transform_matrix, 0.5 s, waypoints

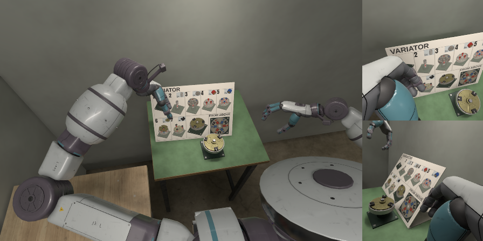R 564 -222 185, -8 50 -86, 75 60 28, 71, tips 21 12 154, 30 103 155, 5 103 155. L 603 266 323, -44 -42 -79, -87 -3 49, 70, tips 21 -13 154, 30 -103 155, 6 -103 155. Base. Camera 45 285 1029, 58 -8 -81, -13 -99 0
right matrix: -0.660 0.747 -0.081 0.564 0.621 0.603 0.501 -0.222 0.423 0.280 -0.862 0.185; gripper: 0.071; thumb: 0.021 0.012 0.154; index: 0.030 0.103 0.155; middle: 0.005 0.103 0.155
left matrix: 0.229 -0.869 -0.438 0.603 -0.906 -0.027 -0.421 0.266 0.355 0.494 -0.794 0.323; gripper: 0.070; thumb: 0.021 -0.013 0.154; index: 0.030 -0.103 0.155; middle: 0.006 -0.103 0.155
base: 0.000 0.000 0.000

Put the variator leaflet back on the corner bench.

done
